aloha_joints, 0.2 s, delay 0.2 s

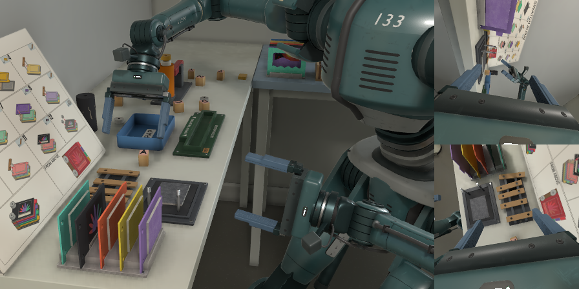R joints 79 83 -86 120 -85 51 -18, 432 -281 108, 36 44 -82, 77 -64 0, 106. L joints 39 45 -102 127 101 47 19, 325 -11 81, 65 -75 11, -12 4 99, 103. Torso joints 344. Base. Camera 753 637 517, -45 -79 -42, -87 48 2
[0.683, 0.789, -1.781, 2.218, 1.757, 0.824, 0.329, 0.93, 1.373, 1.450, -1.497, 2.088, -1.479, 0.894, -0.306, 0.96, 0.344, 0.000, 0.000, 0.000]

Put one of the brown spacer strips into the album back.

[0.644, 0.600, -1.783, 1.954, 1.455, 0.914, 0.541, 0.45, 1.302, 1.388, -1.524, 1.932, -1.430, 0.825, -0.478, 0.91, 0.344, 0.000, 0.000, 0.000]
